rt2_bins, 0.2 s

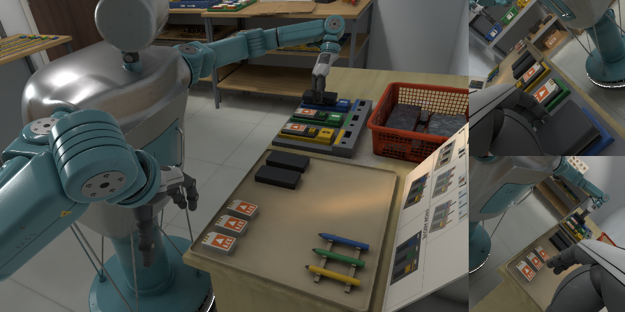R 449 -311 951, 0 -1 -100, -11 99 0, 96, tips 15 -12 123, 21 106 124, 4 106 125. L 470 535 811, 1 0 -100, 2 100 0, 47, tips 15 -16 125, 21 -78 125, 4 -78 126. Base. Camera 734 -608 1317, -40 74 -54, 90 42 -9

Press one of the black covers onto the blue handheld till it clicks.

0 128 128 128 128 128 128 0 128 128 128 128 128 128 128 128 128 127 128 122 128 128 128 168 128 128 128 128 128 128 128 128 128 128 128 128
